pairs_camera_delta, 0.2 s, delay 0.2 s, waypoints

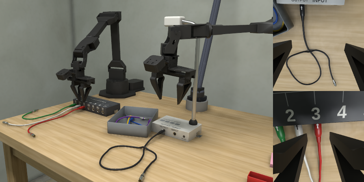R -247 36 1170, -3 98 22, 78 16 -61, 28. L 102 23 824, -4 96 28, 76 21 -62, 66. Camera 378, 0 -97 -24

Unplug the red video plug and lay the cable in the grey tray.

R: position x=+0 y=+3 z=+1 rotation rx=+0.5 ry=-0.3 rz=-0.3 grip=-1 | L: position x=+0 y=+1 z=+0 rotation rx=+0.1 ry=+0.2 rz=+0.3
